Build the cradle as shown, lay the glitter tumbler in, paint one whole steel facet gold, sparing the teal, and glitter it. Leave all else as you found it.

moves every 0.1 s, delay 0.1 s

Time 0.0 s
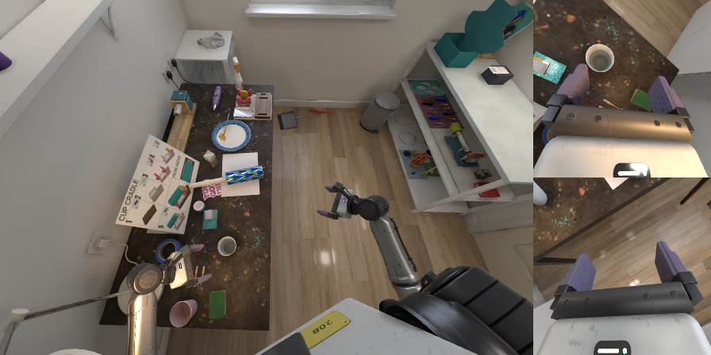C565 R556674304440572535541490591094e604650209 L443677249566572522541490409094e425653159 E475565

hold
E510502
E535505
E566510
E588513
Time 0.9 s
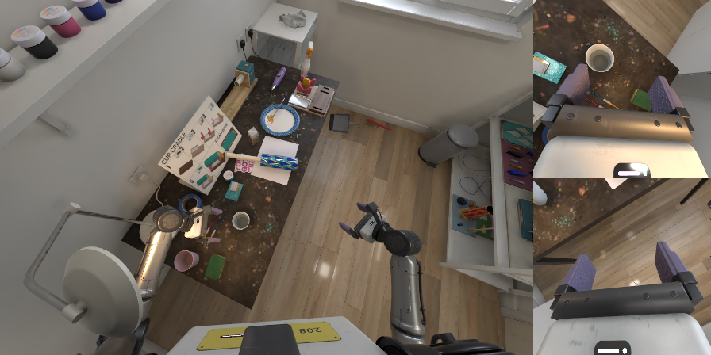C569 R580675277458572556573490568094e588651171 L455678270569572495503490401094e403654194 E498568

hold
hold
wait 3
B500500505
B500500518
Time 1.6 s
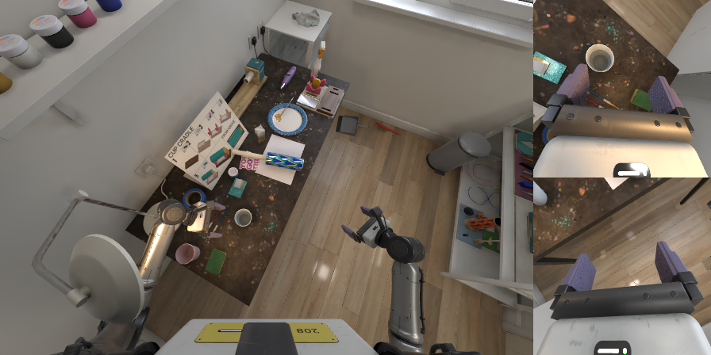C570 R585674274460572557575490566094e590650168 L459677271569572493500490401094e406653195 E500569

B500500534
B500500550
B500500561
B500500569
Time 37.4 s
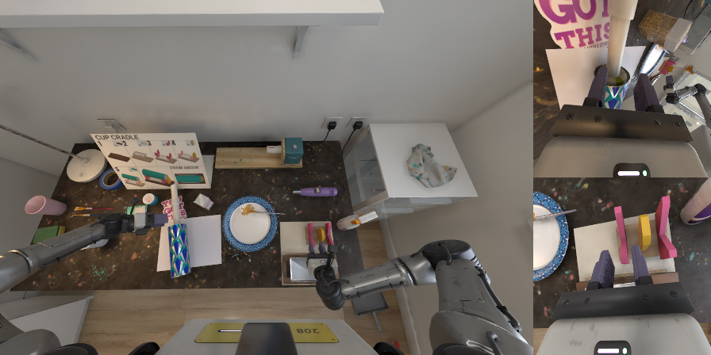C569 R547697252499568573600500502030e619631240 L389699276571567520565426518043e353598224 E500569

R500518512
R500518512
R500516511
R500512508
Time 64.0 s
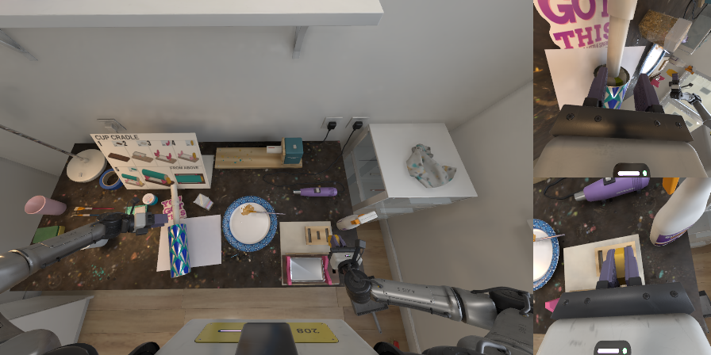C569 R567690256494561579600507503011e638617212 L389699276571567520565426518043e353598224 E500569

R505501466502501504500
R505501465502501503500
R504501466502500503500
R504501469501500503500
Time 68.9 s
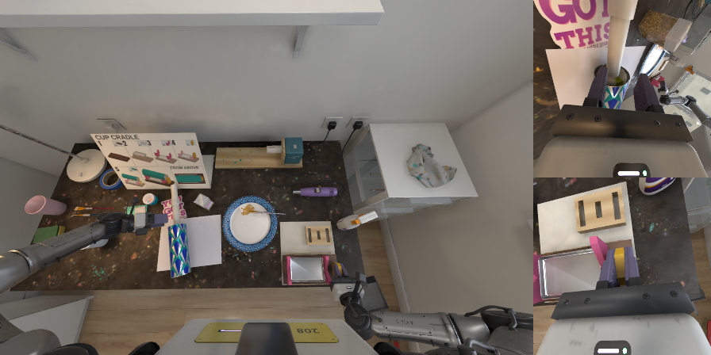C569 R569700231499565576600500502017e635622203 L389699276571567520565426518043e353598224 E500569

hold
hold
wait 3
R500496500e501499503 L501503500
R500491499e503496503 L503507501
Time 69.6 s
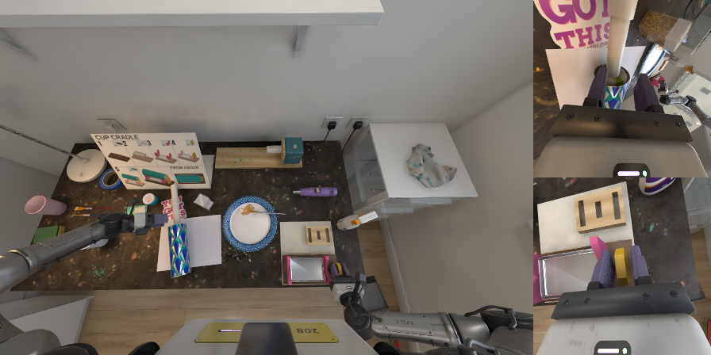C569 R569700231499565576600500502028e635622203 L389699276571567520565426518043e353598224 E500569

R500483498e505492501 L507512502
R500477497 L509516503
R499474498 L511519502
R495475501500497500500 L511519502
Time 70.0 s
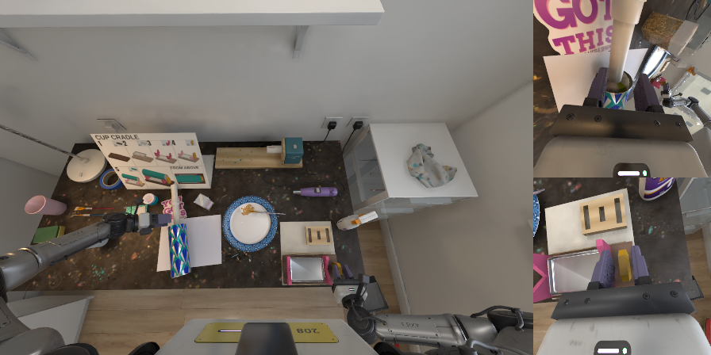C569 R569693230499565576600500502028e638618204 L392704276571567520565426518043e355604226 E500569

R486479511500492500500 L510515503
R477484521501488500500 L509512503
R469489528501484500500 L508509503e505507507
R465494530500481500493 L507507502
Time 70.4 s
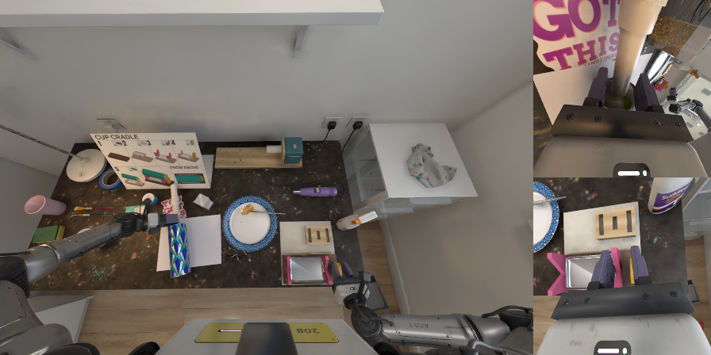C569 R562685236489565575599500514028e638616207 L396710278572567520564426518043e358608229 E500569

R463499531499479500500 L505505502
R463502530499479500500 L503503501
R463503528500480500500 L502502500
R463504527500480500500e488510531 L500501500500500500460
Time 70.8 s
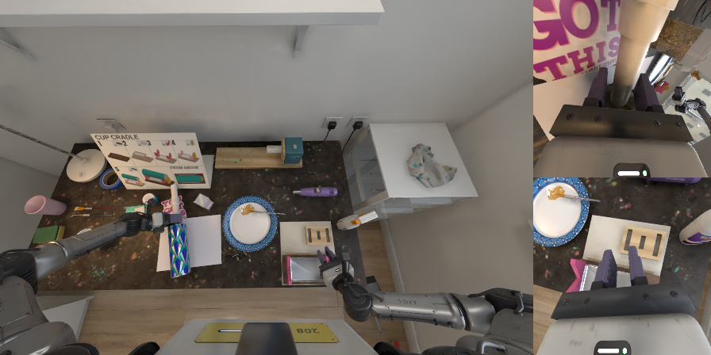C569 R547684248469565569591500542021e635621216 L398712278571567520565426518043e359610230 E500569

R463504528500479500500 L500500500500500500460
R464504529500479500500 L500499501500500500460
R465505527499480500500 L500500500500500500463
R465504526499480500500
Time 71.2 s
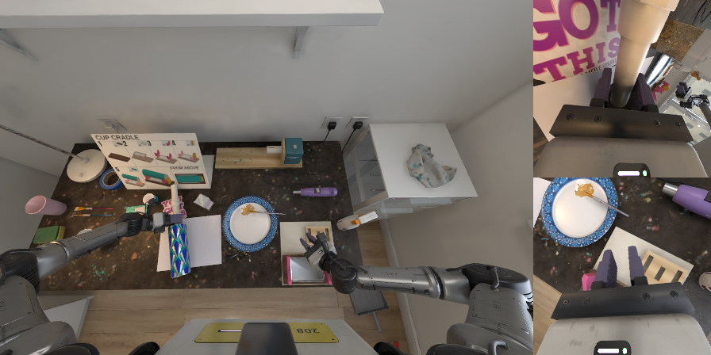C568 R529686257451565557575499566021e626624228 L396712277572567519565426518026e356610229 E500569

R465504526499480500500
R466505526500480499500
R468508524500482499500
R471511522500483500500
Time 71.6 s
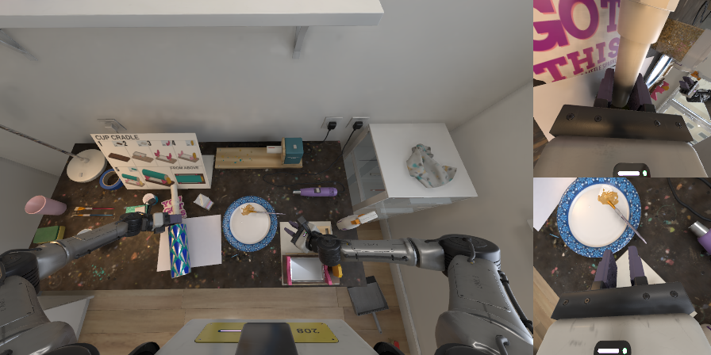C569 R517689270437566541553499585021e619624250 L398713278571567520564426518026e359610230 E500569

R473514520499484500500
R475515520499485500500
R475515520500485499500
R475515519500485499500
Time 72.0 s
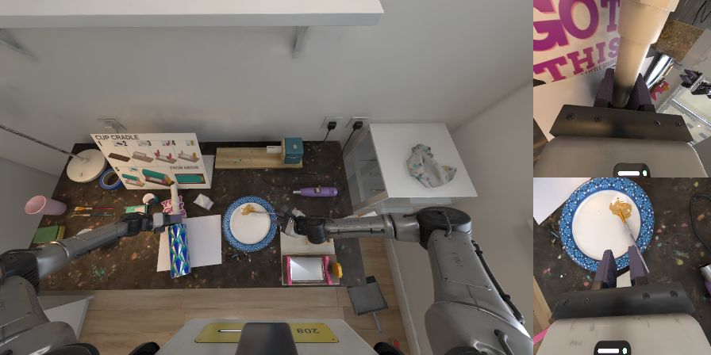C569 R507694278430566527535500593021e611623262 L398713278571567520564426518026e359610230 E500569

R476514518499486499500
R478513517499487500500
R483510513500490500500
R489507508500494500500
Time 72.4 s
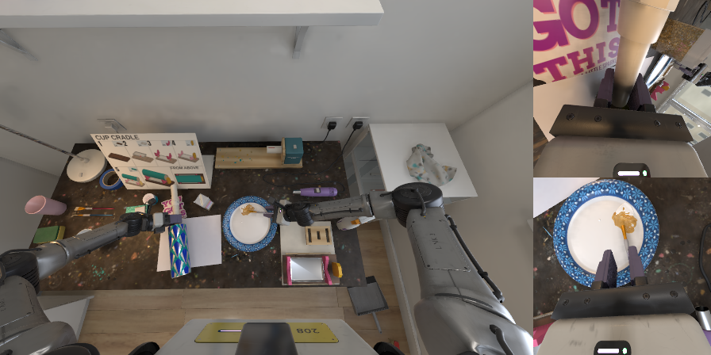C569 R497700285426566512516500599021e596618276 L398713278571567520564426518026e359610230 E500569

R495504503500497499500
hold
hold
hold
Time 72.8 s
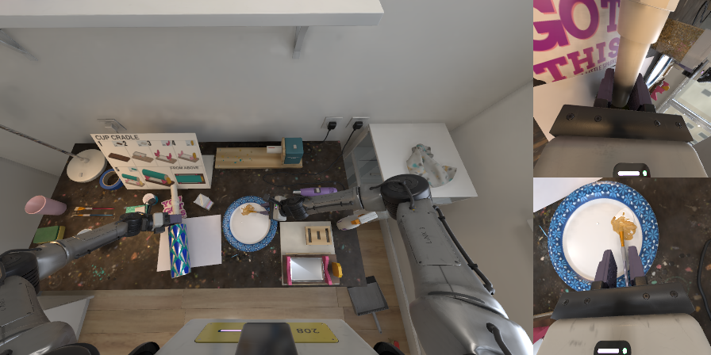C569 R494702287426567507510500600021e590617280 L398713278571567520564426518026e359610230 E500569

L500498500
L500495500
L501489500
L501483500
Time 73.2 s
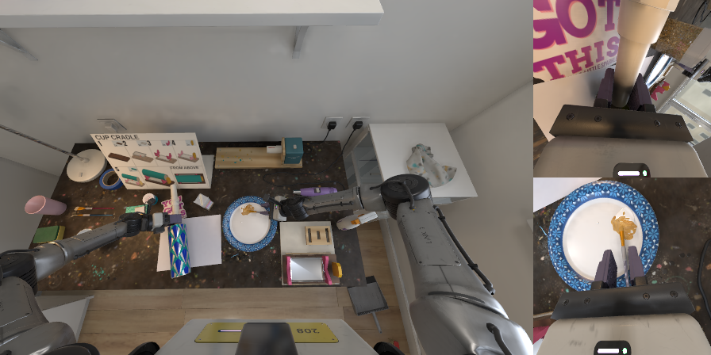C569 R494702287426567507510500600021e590617280 L398711278571567521565426517026e358608229 E500569

L502473499
L503464498499499499500
L505457497499498499500
L508455496499497499500
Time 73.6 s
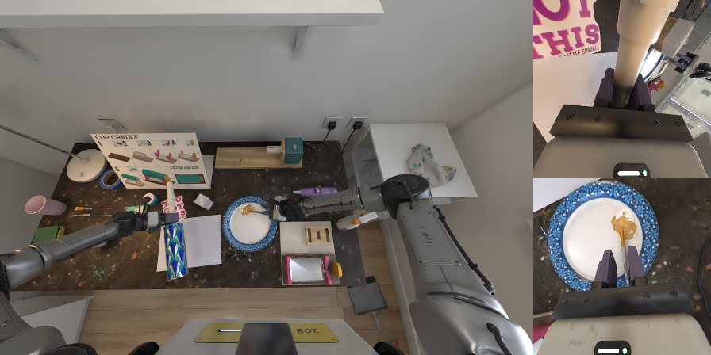C569 R494702287426567507510500600021e590617280 L400697277571567522565426518026e353598225 E500569

L515457494498495499500
L523461491498492499500
L534468490499489499500
L543476489499486499500
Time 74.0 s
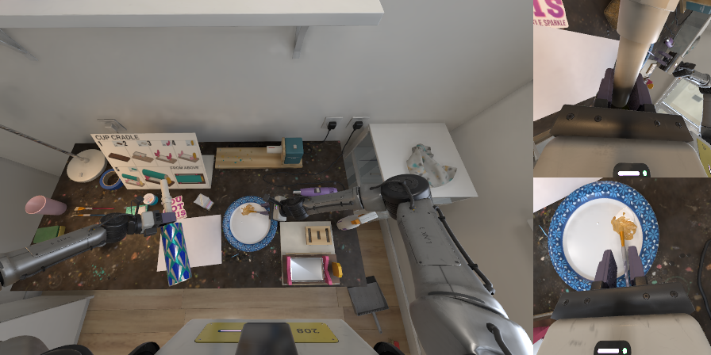C569 R494702287426567507510500600021e590617280 L407683275568567528563426525026e349588220 E500569

L550485492499484499500
L553491495499483498500
L555495497499483498500
L555496496498482499500
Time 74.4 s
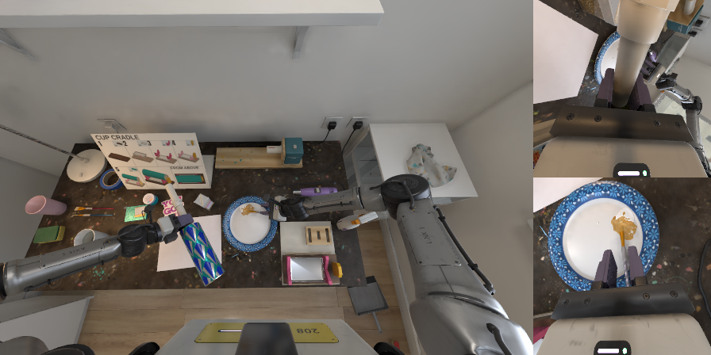C569 R494702287426567507510500600021e590617280 L427677273559567545555426538026e349589219 E500569

L554496494498483499500
L552497490498483499500
L548498482499484498500
L546498474499485498500
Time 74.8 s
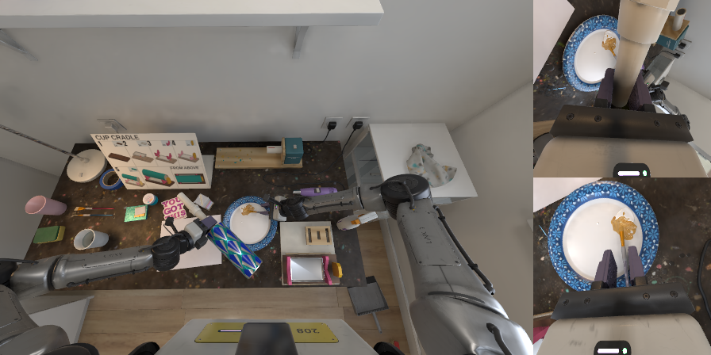C569 R494702287426567507510500600021e590617280 L452676269544567560541426553026e358610228 E500569

L545499468499486498500
L545499467499486499500
L545499466499485499500
L544499467499485498500
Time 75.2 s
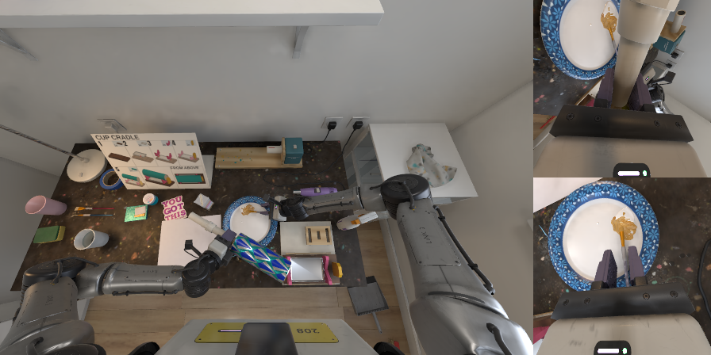C569 R494702287426567507510500600021e590617280 L468676257532567567531426560026e370628227 E500569

L543499466500486498500
L543499466500486498500
L544500466499486498500
L543501468499486498500e561532471
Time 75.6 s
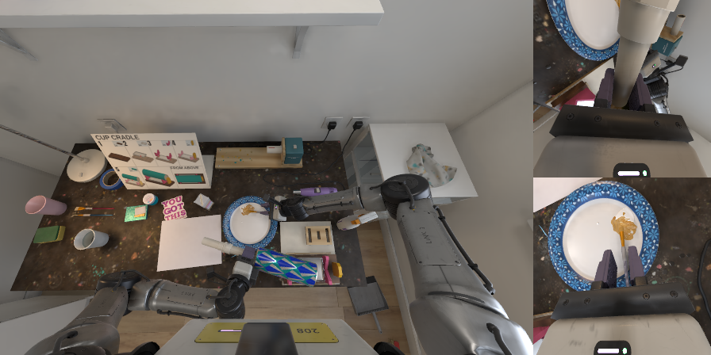C569 R494702287426567507510500600021e590617280 L486676244517567572517426565026e393650218 E500569

L539504473500488498500e555523475
L534507478500489498500e546516469
L529511483499491497500e538509464
L525513486499492498500e531505470
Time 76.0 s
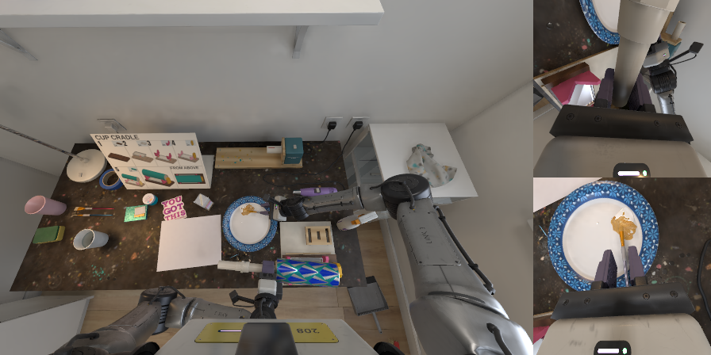C569 R494701287426567507510500600021e590617280 L501678233504567574504426567026e417661205 E500569

L518510491500495498500e522502480
L511506495500497498500e513501485
L505502497e506500487
L502501498e503499489
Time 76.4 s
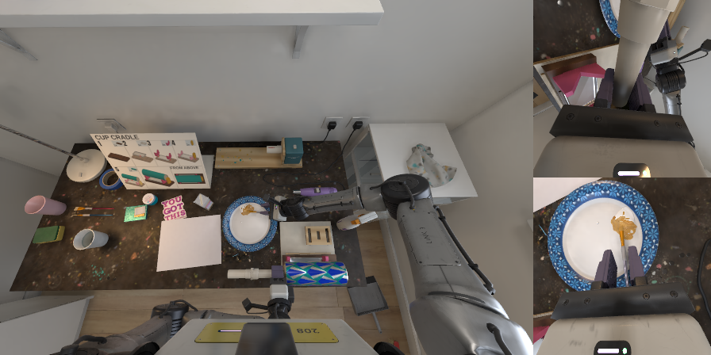C569 R494701287426567507510500600021e590617280 L508682230499568574499426568026e428662194 E500569

Le501499493
hold
L500499500501499499500
L500499500
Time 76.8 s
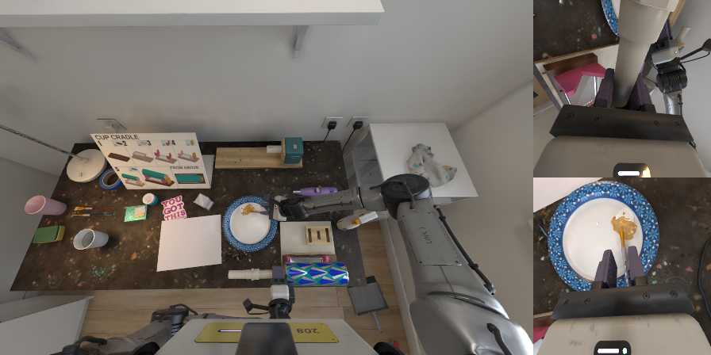C569 R494701287426567507510500600021e590617280 L508682230498567574498426567026e428662193 E500569

hold
hold
hold
L500502500
L501505501501500498500
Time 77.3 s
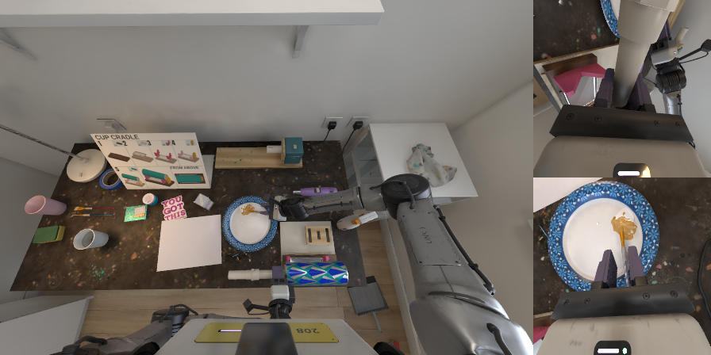C569 R494701287426567507510500600021e590617280 L508682230498567574498426567026e428662193 E500569

L501510502
L501513502502501499500
L500516501
L500518499
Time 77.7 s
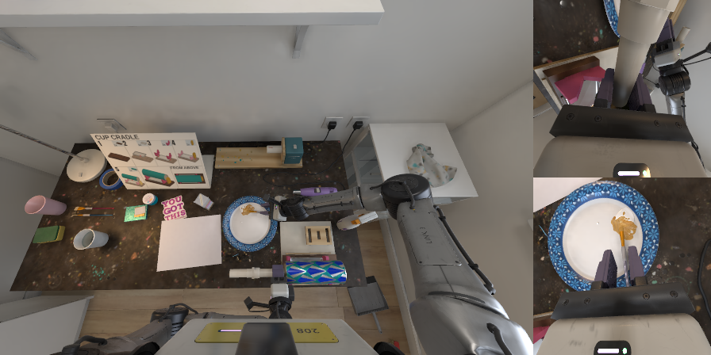C569 R494701287426567507510500600021e590617280 L508687231499565576499424565026e428662193 E500569

L501518499
L502516499
L502513500
L502510500
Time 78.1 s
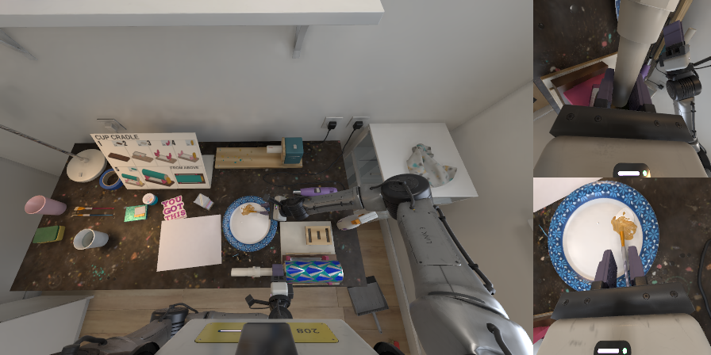C569 R494701287426567507510500600021e590617280 L509695230499565576499424565026e428662193 E500569

L502506500
L502504500
L502502500
hold
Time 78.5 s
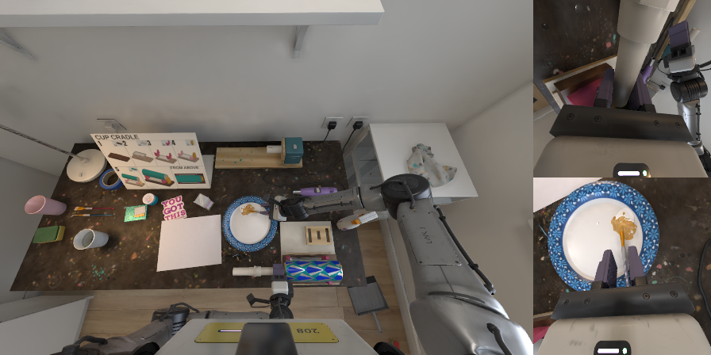C569 R494701287426567507510500600021e590617280 L509697231499565576498424565026e428662193 E500569

hold
L500501500500500500520
hold
hold
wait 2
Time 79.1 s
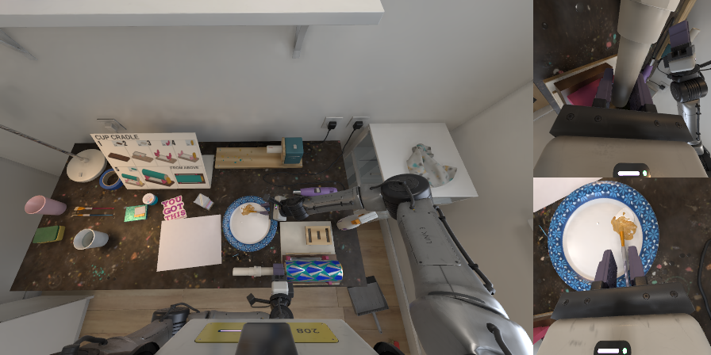C569 R494701287426567507510500600021e590617280 L509698230499565576498424565037e428662193 E500569

hold
hold
hold
R498501500 L500497496
R496504500 L500493492
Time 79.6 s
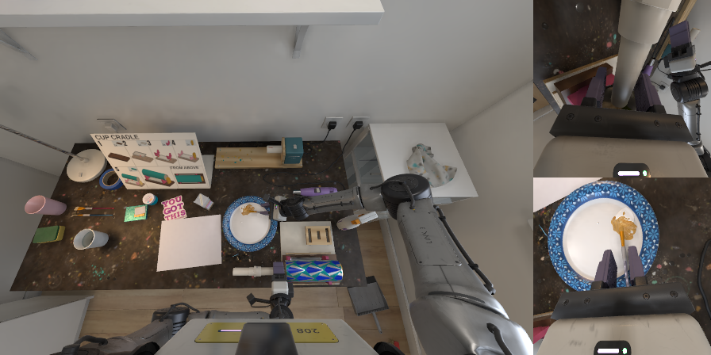C569 R494701287426567508510500600021e590617280 L509697230499565576498424565046e428662193 E500569

R492508500 L500487484
R489512500 L500481479e500498490
R486513501 L498474479500501501500e498498490
R485514501 L493470484501502503500e495498493
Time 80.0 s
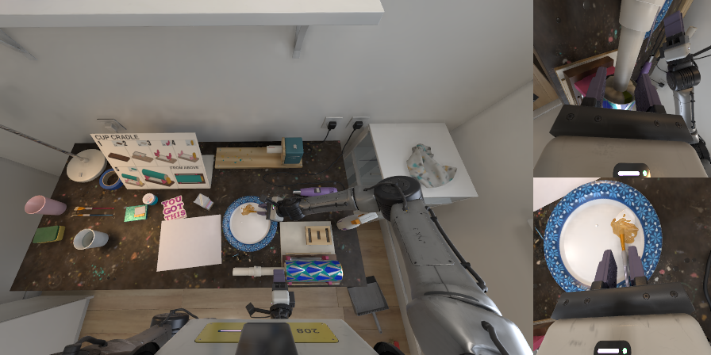C569 R490706287426567507510500600021e585621279 L509690223499565576499424565046e428661189 E500569

R486514501 L485470496501506506500e486498500
R489513500 L478473507502509509520e478496503
R493511501 L471482518501512511500e469495510
R496509500 L467491523500514513500
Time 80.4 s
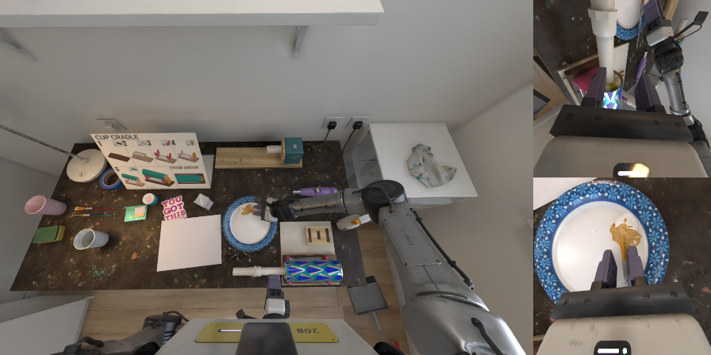C569 R485711288426567507510500600021e579625278 L501679224501564576515424564050e419660190 E500569

R499508501 L466496526500515513500
R499507500 L466497526499516513500
R500506500 L466497525499515513500
R500504500 L465497525499515513500
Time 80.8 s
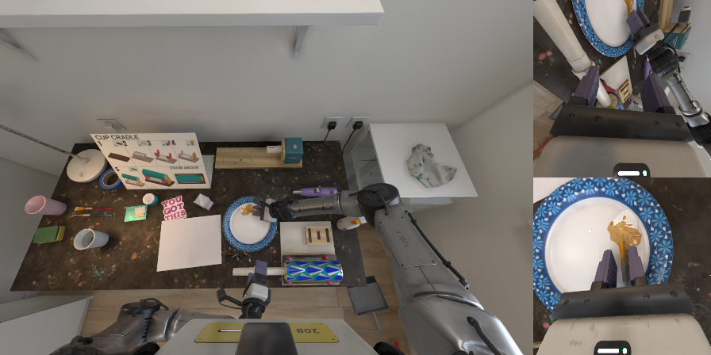C569 R485714287426567507510500600021e578628276 L487678234506566575543431558066e403656200 E500569

L465498525499515513500e460480531
R500500500500500500479 L465498525499515513500
R500500500 L465498525499515513500
L466498524500515513500
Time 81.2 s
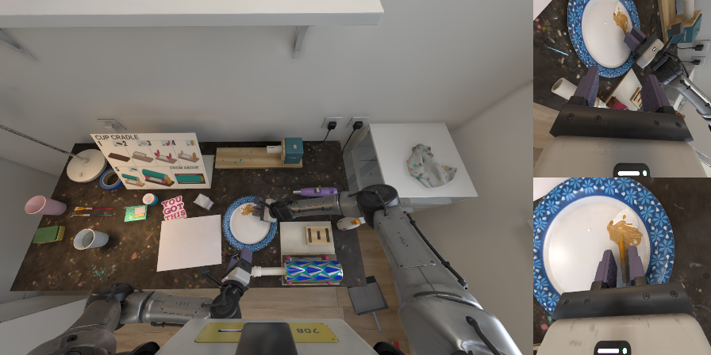C569 R485715288426567507510500600021e578628276 L474677243509568573564440549066e390649210 E500569

L466500524502515512500
L467504522505514511500
L468508520508513510500
L470510518511513510500
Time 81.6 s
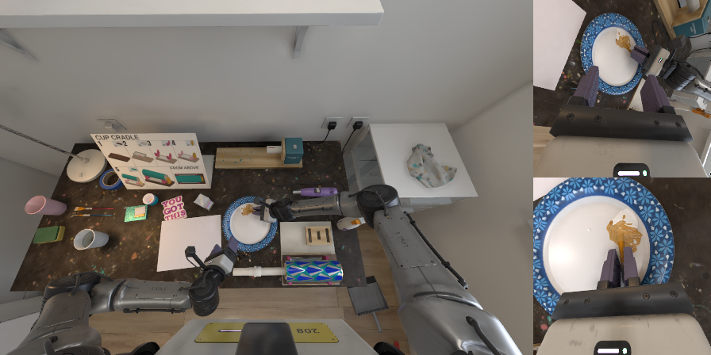C569 R485715288426567507510500600009e578628276 L459678253513566574583452528066e372633218 E500569

L470511518513513509500
L470511518513513509500
L470512518512513509500e482475504
L471512518512513509500
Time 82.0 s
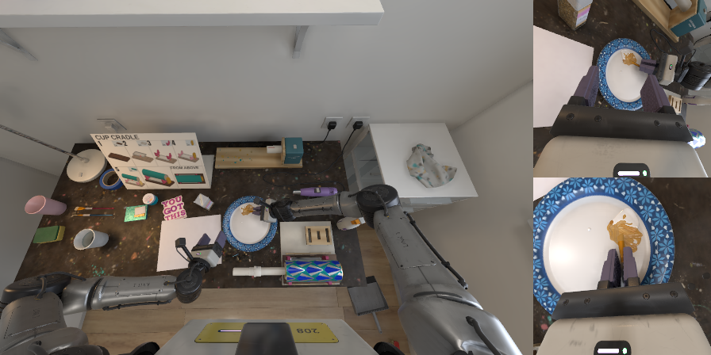C569 R485715288426567507510500600009e578628276 L448682260518555581591460507066e365625218 E500569

L471511518513513508500
L470511517513513509500
L470511517512513509500
L471512518512513509500
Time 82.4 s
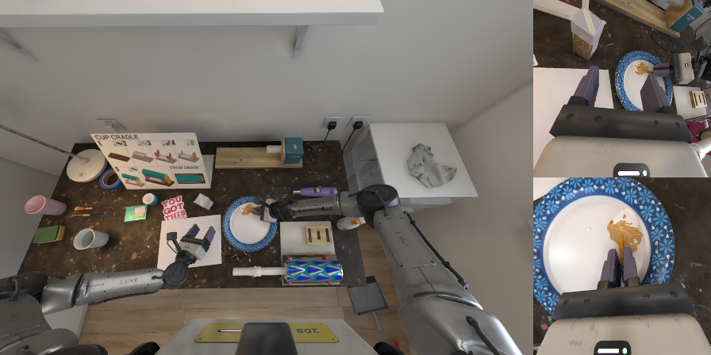C569 R485715288426567507510500600009e578628276 L434687268529542586595474480066e359615219 E500569

L474512519511512508500
L477512521510511508500
L483513524508509507500
L489515527506507507500
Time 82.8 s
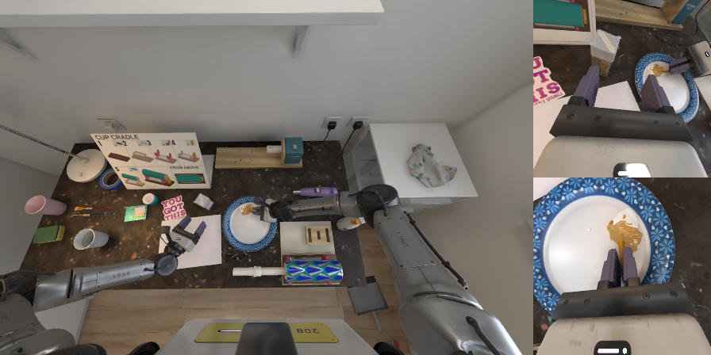C569 R485715288426567507510500600009e578628276 L424693277539533586592489462066e358613221 E500569

L495515529504506506500
L496514528502505506500e508507517
L497511522501504504500
L498507514501502503500
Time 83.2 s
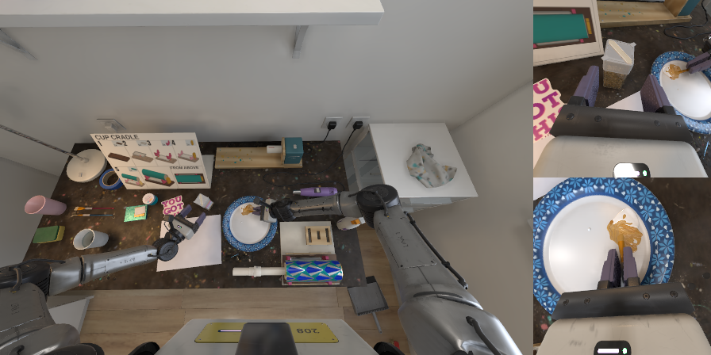C569 R485715288426567508510500600009e578628276 L422698288543533584589498455066e361616227 E500569

L499504505
hold
L500500500500500500500
hold
hold
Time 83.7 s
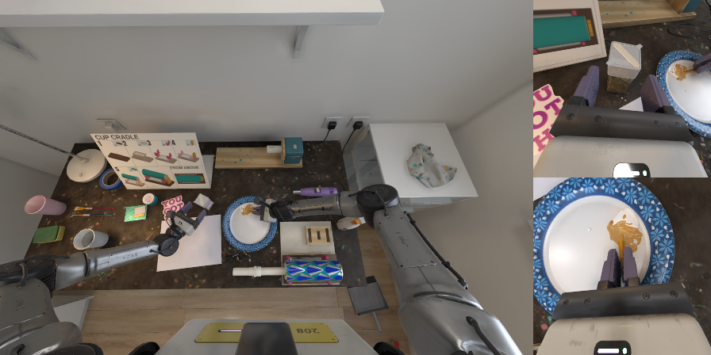C569 R485715288426567507510500600009e578628276 L422699290543533584589500454066e362617227 E500569

R500498500
R500496500
R500493500499501499500
R499492500499503497500
R498492499498507494500
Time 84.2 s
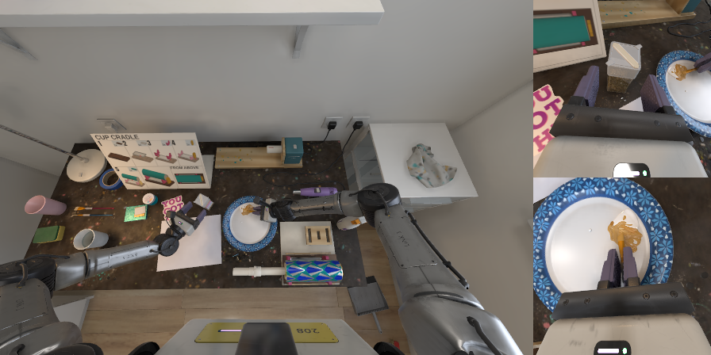C569 R485713288426567507510500599009e578627277 L422699289543533584589500454066e362617227 E500569

R497494498496509491500
R497495498495511488500
R497496498495512487500
R497497497495512487500
